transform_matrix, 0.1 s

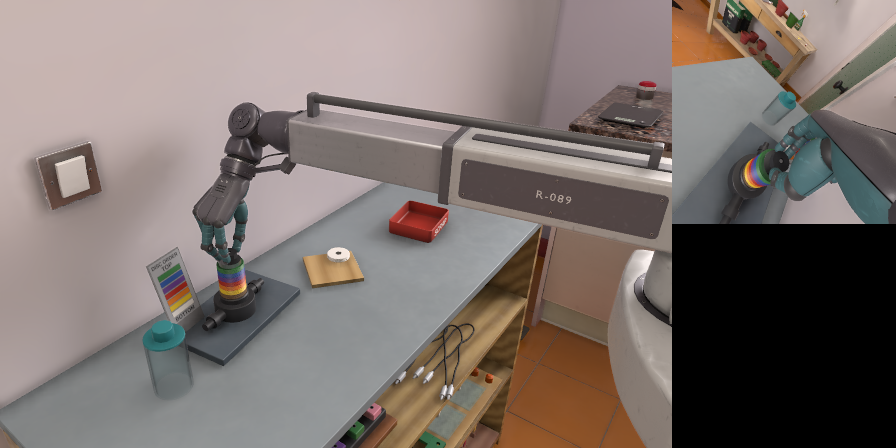R 777 -39 1008, 1 -1 -100, 23 97 -1, 21, tips 15 29 122, 24 65 123, 5 65 122, -8 29 64, -17 31 57. Base. Camera 328 713 1535, 27 -83 -48, -95 -31 -1
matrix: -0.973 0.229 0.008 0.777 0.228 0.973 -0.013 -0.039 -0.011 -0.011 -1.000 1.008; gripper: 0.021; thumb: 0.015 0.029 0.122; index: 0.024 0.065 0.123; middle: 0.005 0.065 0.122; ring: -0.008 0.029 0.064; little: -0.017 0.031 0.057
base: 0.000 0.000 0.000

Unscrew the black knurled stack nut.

matrix: -1.000 -0.007 -0.005 0.776 -0.007 1.000 -0.004 -0.038 0.005 -0.004 -1.000 1.007; gripper: 0.008; thumb: 0.015 0.031 0.122; ring: -0.008 0.029 0.063
